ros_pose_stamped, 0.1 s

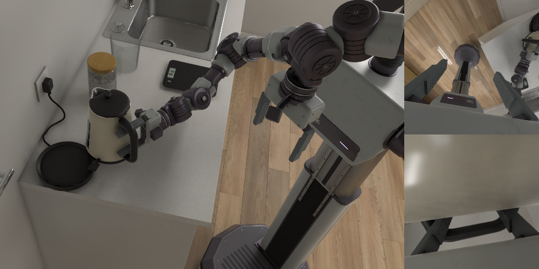R 531 -391 165, 99 10 -8, -8 0 -100, 86. L 379 -5 522, 0 0 -100, 0 -100 0, 104. Camera 926 300 1163, -48 -45 -75, -80 59 16
right_pose: {position: {x: 0.5308, y: -0.3911, z: 0.1652}, orientation: {x: -0.542, y: 0.495, z: -0.454, w: 0.506}}
right_gripper: {position: 0.0860}
left_pose: {position: {x: 0.3794, y: -0.0048, z: 0.5216}, orientation: {x: -1.000, y: 0.000, z: 0.001, w: 0.001}}
left_gripper: {position: 0.1040}

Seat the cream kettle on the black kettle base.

right_pose: {position: {x: 0.5559, y: -0.3971, z: 0.1687}, orientation: {x: -0.586, y: 0.438, z: -0.426, w: 0.532}}
right_gripper: {position: 0.1040}
left_pose: {position: {x: 0.3782, y: -0.0035, z: 0.5219}, orientation: {x: -1.000, y: 0.000, z: 0.001, w: 0.000}}
